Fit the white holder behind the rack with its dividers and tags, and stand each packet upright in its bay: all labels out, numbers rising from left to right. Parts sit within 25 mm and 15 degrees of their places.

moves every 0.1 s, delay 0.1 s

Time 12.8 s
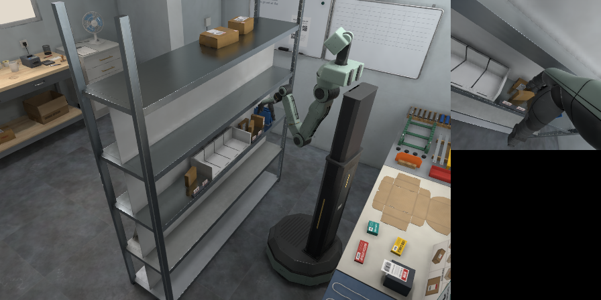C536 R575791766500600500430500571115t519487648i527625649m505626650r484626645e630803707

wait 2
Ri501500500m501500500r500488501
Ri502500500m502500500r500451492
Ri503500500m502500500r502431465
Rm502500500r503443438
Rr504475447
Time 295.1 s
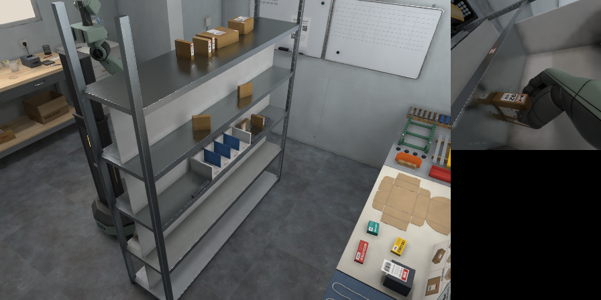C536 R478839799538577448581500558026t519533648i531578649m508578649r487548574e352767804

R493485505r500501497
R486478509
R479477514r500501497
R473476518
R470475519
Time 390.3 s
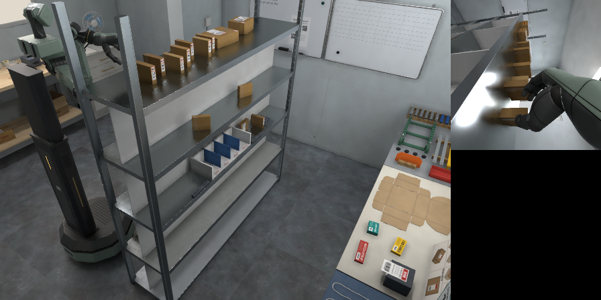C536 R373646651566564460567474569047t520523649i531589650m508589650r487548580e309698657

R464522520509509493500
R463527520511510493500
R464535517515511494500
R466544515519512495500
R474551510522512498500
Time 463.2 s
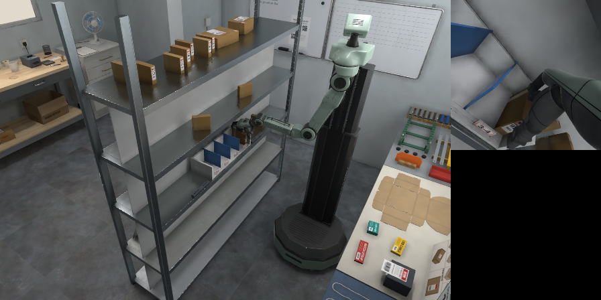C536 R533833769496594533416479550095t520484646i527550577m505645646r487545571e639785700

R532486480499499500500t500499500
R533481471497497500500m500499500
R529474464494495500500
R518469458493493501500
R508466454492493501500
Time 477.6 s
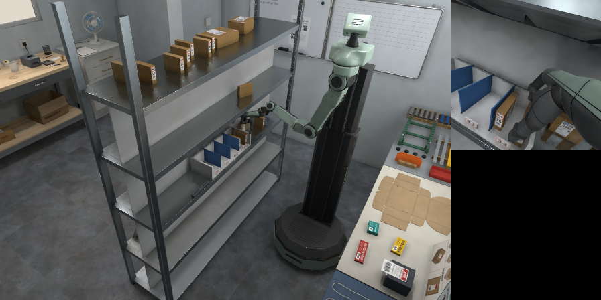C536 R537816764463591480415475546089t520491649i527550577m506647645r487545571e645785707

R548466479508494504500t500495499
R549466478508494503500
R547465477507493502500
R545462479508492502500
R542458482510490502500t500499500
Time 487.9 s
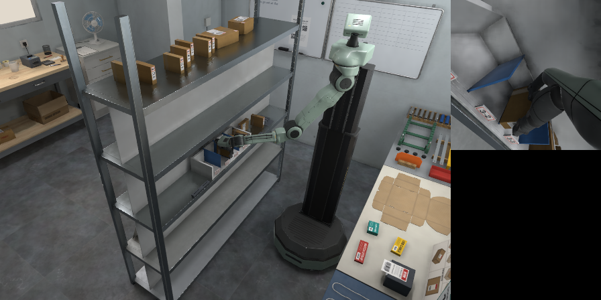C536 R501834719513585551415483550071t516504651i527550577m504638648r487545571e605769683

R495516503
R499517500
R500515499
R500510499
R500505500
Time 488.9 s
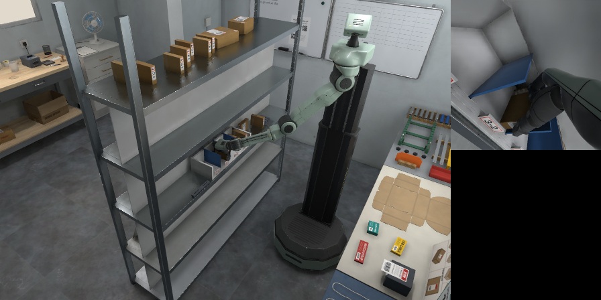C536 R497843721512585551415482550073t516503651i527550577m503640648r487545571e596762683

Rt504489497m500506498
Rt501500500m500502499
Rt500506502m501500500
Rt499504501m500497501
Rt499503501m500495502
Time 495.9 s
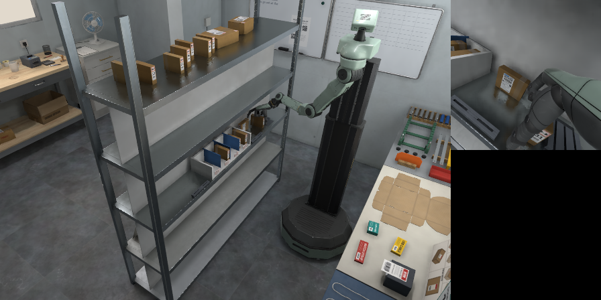C536 R567837824478596482410487540097t520482646i527550577m505644647r487545571e656775755

hold
hold
Rt499509503m501496501
hold
Rm500497501
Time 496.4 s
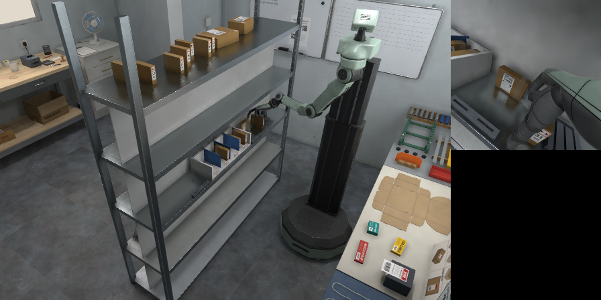C536 R567837824478596483410486541091t519486647i527550577m505642647r487545571e656775755

Rt500502500
hold
Rt500502500
Rt500503501
hold
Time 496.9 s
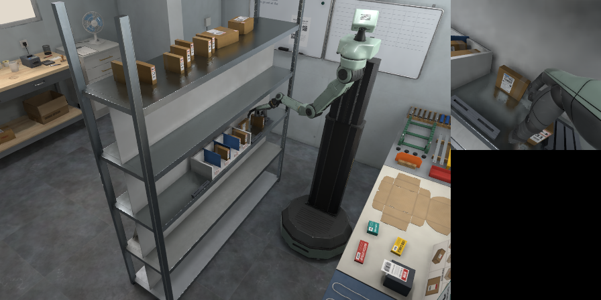C536 R567837824478596483410486541085t519492648i527550577m505640648r487545571e656775755

Rt500502500
hold
hold
hold
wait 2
R500499499
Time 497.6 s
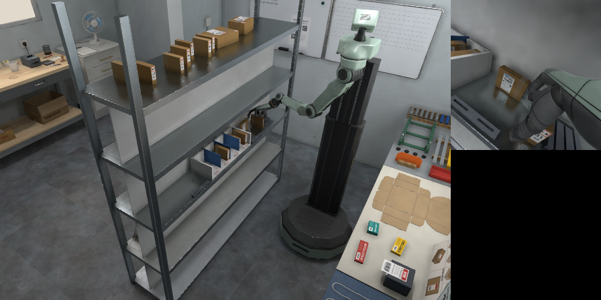C536 R567837824478596483410486541082t519494649i527550577m505640648r487545571e656775755

hold
hold
hold
R502502508
R504504518
R505505523
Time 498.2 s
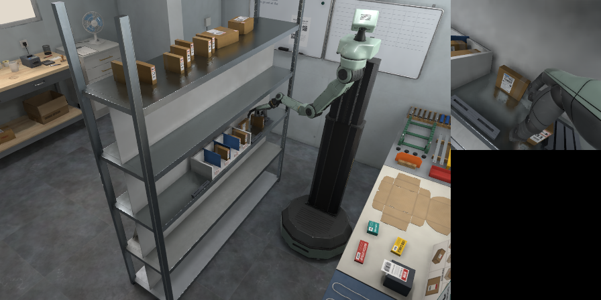C536 R567837825478596483410486541082t519494649i527550577m505640648r487545571e656775756

R506506523
R509504520
R510502516
R506501508
hold
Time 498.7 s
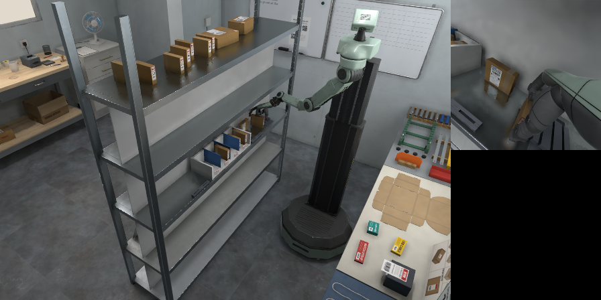C536 R571840836478596482410486540082t519494649i527550577m505640648r487545571e654768766

hold
R500500500
Rt500506500m500493502
Rt498516502
Rt495514502
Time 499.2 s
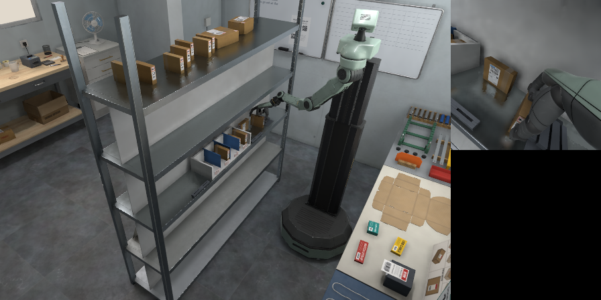C536 R572840837478596483410486541076t519498649i527550577m505637649r487545571e654768767

Rt495514501m500496500
Rt494515501m500496501
Rt493515500m501494502
Rt492515500m501493502
R500501500t493515500m501492502
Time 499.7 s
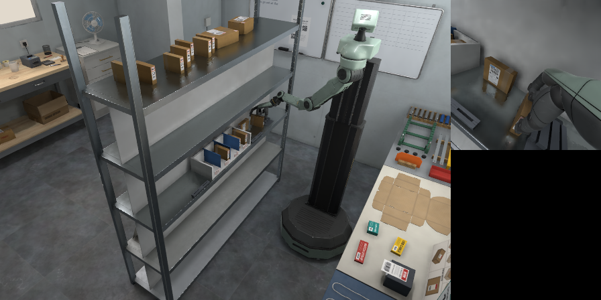C536 R572840837478596482410487541065t512510651i527550577m505638649r487545571e654768767

Rt497514500
Rt501513500
hold
hold
hold
R504491497
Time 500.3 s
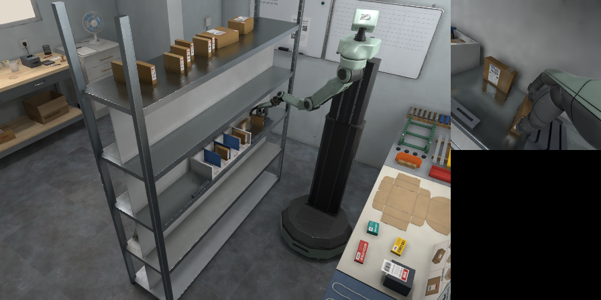C536 R572840837478596482410487541064t511511651i527550577m505640648r487545571e654768767

R509481493
R516478488
R522478484500500500500
R522479479500500498500
R517481473499500497500
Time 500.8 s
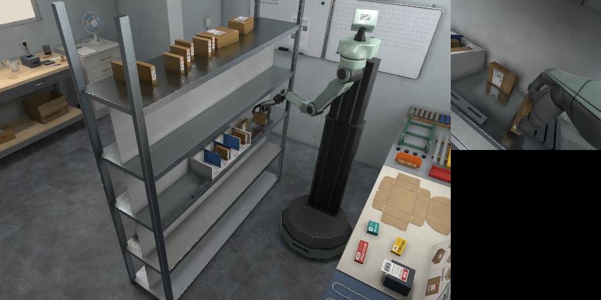C536 R579831832478596483410486541064t511512651i527550577m505640648r487545571e660775758

R507483461498501495500
R497484449498501494500
R489487442498501495500
R486489440498501496500
R484490441499501496500
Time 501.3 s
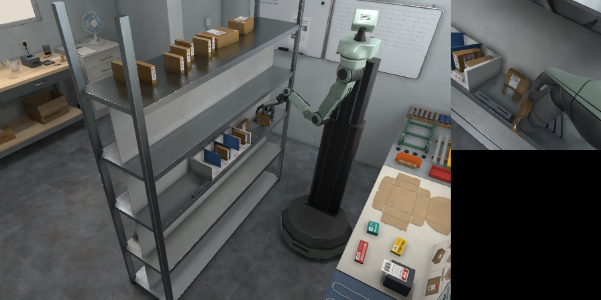C536 R581822809485597482410494543064t511512651i527550577m505640648r487545571e666784740

R483491442499500497500
R483492442498500498500
R483492442499501498500
R482492442
R482493442499500500500
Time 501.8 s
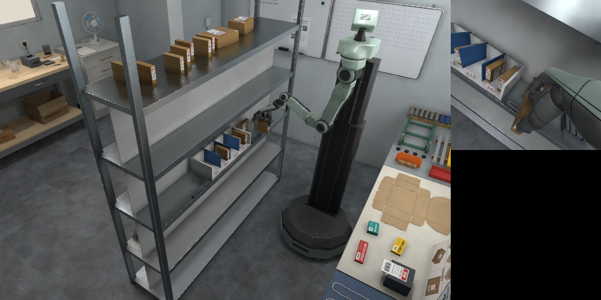C536 R572817777491598482411500545064t511512651i527550577m505640648r487545571e669788724

R482494442
R480495443499500500500
R479498443
R478499444500500501500
R477500444500500502500
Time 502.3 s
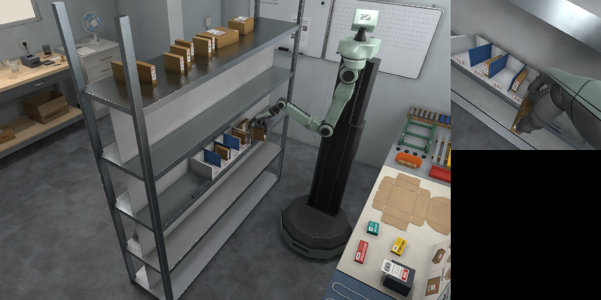C536 R562814745491598482411501546064t511512651i527550577m505640648r487545571e671788717

R476502444
R475505445500500502500
R474508446500501503500
R473509447500501503500
R473511447500500503500
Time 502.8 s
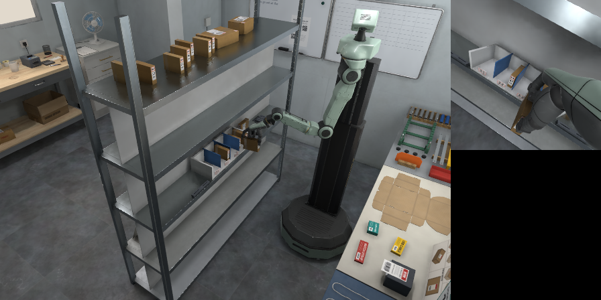C536 R548817714488598483412497547064t511512651i527550577m505640648r487545571e666788712

R472513448500500504500
R471515450500501505500
R468516456500501505500
R466516464501500505500
R470512479501500504500
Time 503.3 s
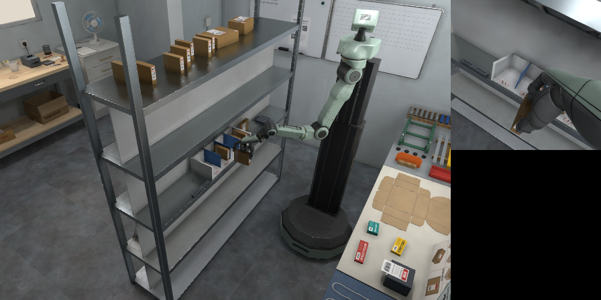C536 R531825686481597484413491548064t511512651i527550577m505640648r487545571e653784704

R477508495500501504500
R488504503
hold
hold
R500499501
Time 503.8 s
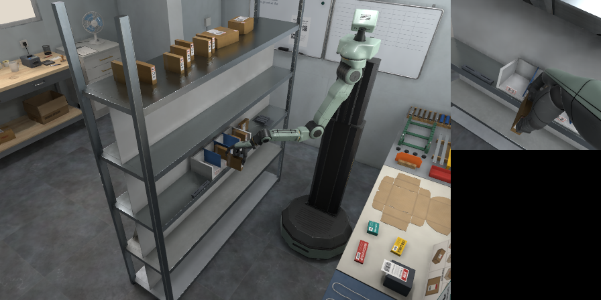C536 R521829681477596485414487549064t511512651i527550577m505640648r487545571e646781701

R498500501
R490499507499500500500
R481497514497501499500
R474496519497501499500
R470498522
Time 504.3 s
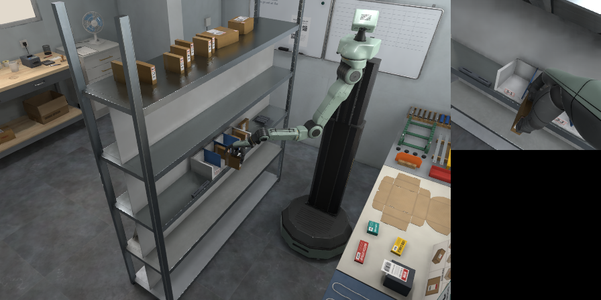C536 R517828683477596483414488550064t511512651i527550577m505640648r487545571e642779701

R469499522499501500500
R469498521
R469498521
R469498522
R469499521
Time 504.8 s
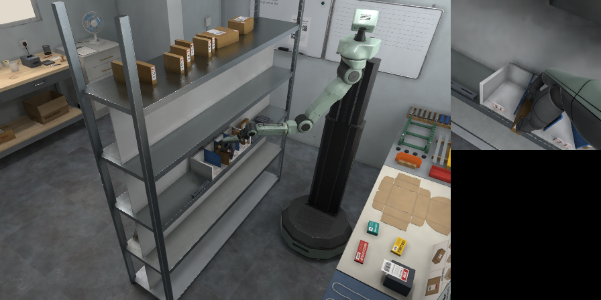C536 R499828695478596481414490551064t511512651i527550577m505640648r487545571e625770704

R471500520
R480505514
R489512508
R496516503
R500515500
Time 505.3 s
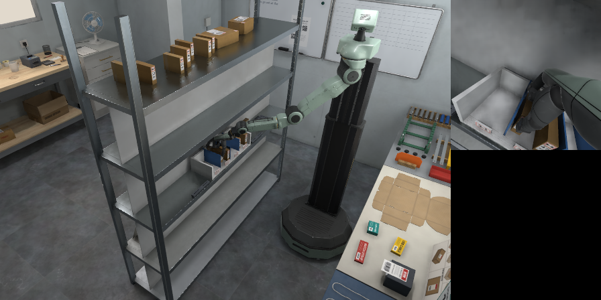C536 R486831704478596481414490551064t511512651i527550577m505640648r487545571e610757708

R501513500
R501510500
R500504500
hold
hold
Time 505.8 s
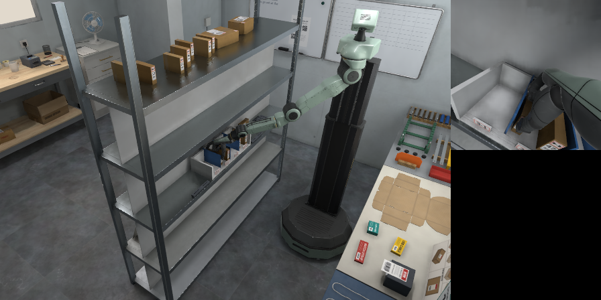C536 R486837704477596481414489551064t511512651i527550577m506640648r487545571e606753707

Rt506490500m500507498
R500501500t505488499m500507497
Rt505486498m500507497
Rt505490499m500507497
Rt506496500
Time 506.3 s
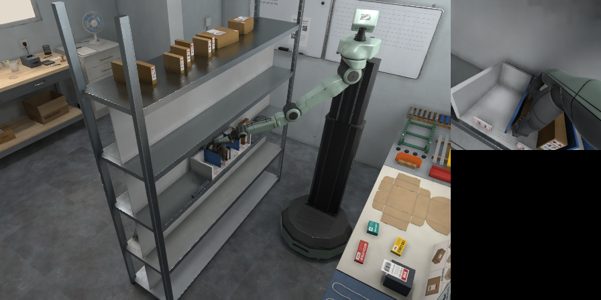C536 R487837704477596482414489551077t516501650i527550577m506644646r487545571e606753707

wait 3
Rm499505498
Rm499504498
Rm499504499
hold
R499499502
R501494506m500505498
R504488511m500507497
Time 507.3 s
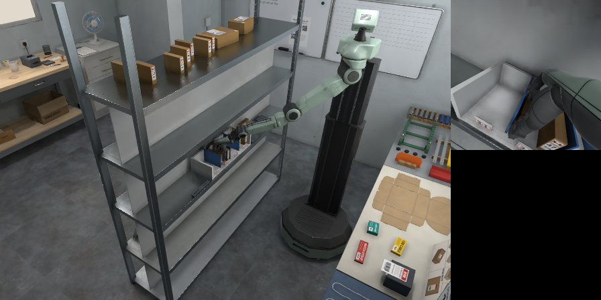C536 R487837704477596482414489551082t522497650i527550577m506645647r487545571e606753707

R507481515m500507497
R509477518m499507497
R509475518
R510478516t499498500
R513480510501501501500t499491498m500498501
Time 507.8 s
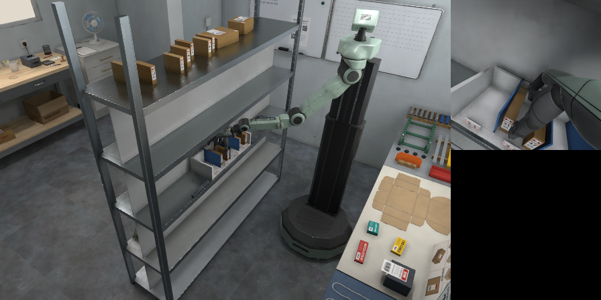C536 R491827712477596482415489551084t522497650i527550577m505650645r487545571e617764711

R520480501503503502500t499488496m500496501
R527479495505504502500t499488496
R533478491505505503500t499492497m500498501
R536476490506506503500
R538475488506506503500
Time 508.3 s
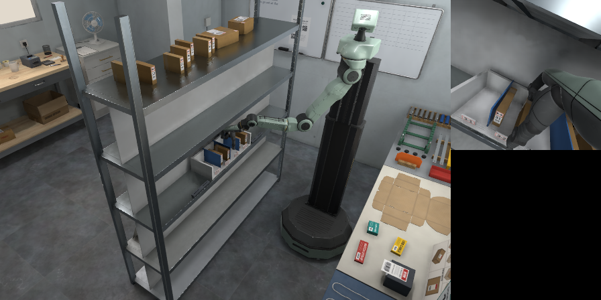C536 R503816713472595489418483555097t520483646i527550577m505647646r487545571e632775709

R542471486507507503500
R547467485508508503500
R549463485508509503500
R549460485507509503500
R546457488506508502500
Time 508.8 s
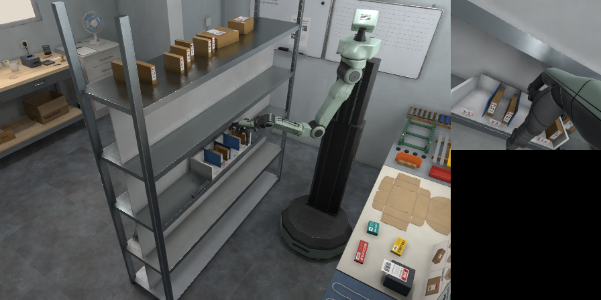C536 R526799706464593506429469563098t520481645i527550577m505646646r487545571e651783704

R542455491505508501500
R535450496503507499500
R526445502501505497500
R514442510499504495500
R504440517498503493500
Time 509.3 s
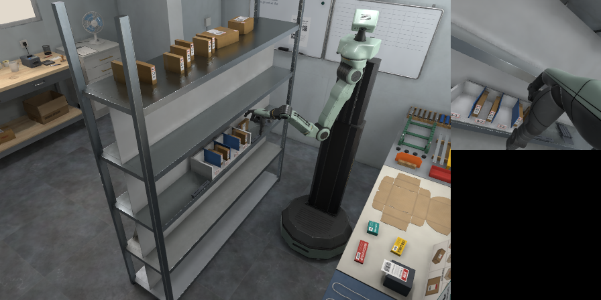C536 R548772703464592517438463569098t520481645i527550577m505646646r487545571e654784700

R495440521498502494500
R491440523499502496500
R493440522502503499500
R497439519507504503500
R502440516511506506500
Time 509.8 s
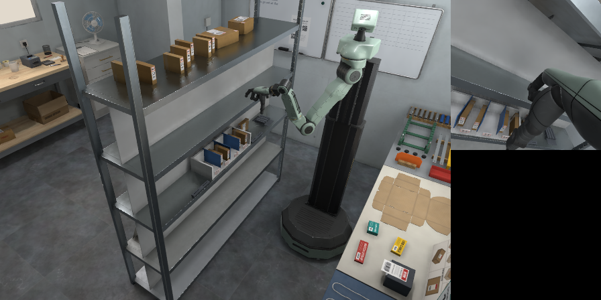C536 R546740714471594517439468573098t520481645i527550577m505646646r487545571e627770696

R506440513514507508500
R508440512516507509500
R508442512516506508500
R506442514515505507500
R504442516513504506500
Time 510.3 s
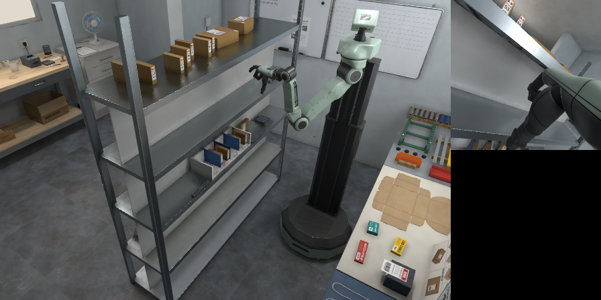C536 R549706723462582543453443568098t520481645i527550577m505646646r487545571e614758689

R502441518510503504500
R499441520508502501500
R496442523506500499500
R493443525503498498500
R490445528501497496500
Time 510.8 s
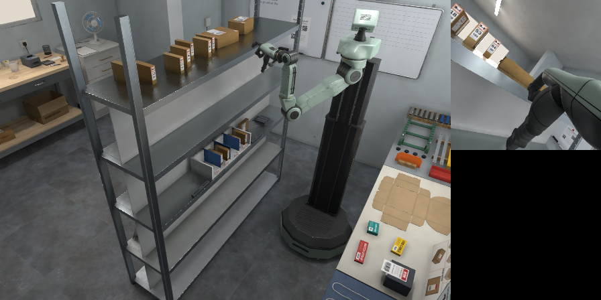C536 R549673734461572558458430559098t520481645i527550577m505646646r487545571e599738689

R486448530500496494500
R480452532499495491500
R475457534497494489500
R471466534496493488500
R470477532495492488500
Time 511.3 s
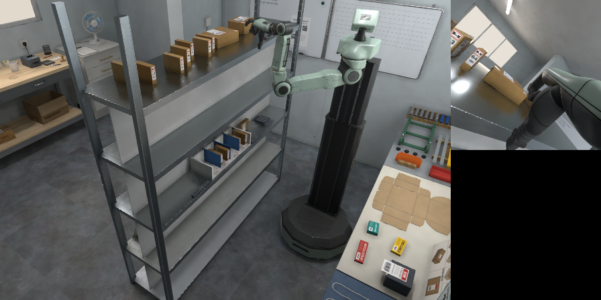C536 R540646751469578554444439556098t520481645i527550577m505646646r487545571e584704706

R470485529495493488500
R470491526495493489500
R471497522495493491500
R472501520495494491500
R472503519496494491500
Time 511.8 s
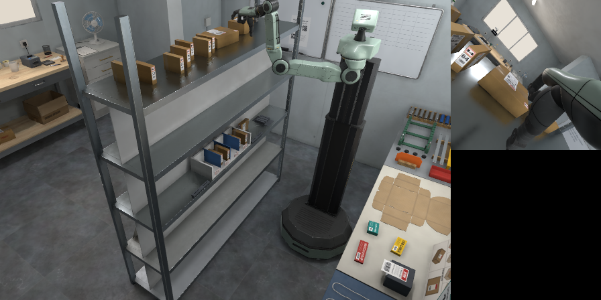C536 R525638766483589543425460553098t520481645i527550577m505646646r487545571e584680726

R474505518496494492500
R477506516496495493500
R484505510498497496500
hold
hold
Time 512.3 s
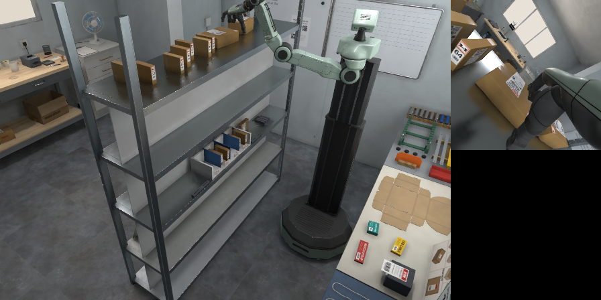C536 R513639776495593536416477549098t520481645i527550577m505646646r487545571e588665734

hold
hold
hold
hold
R500501500
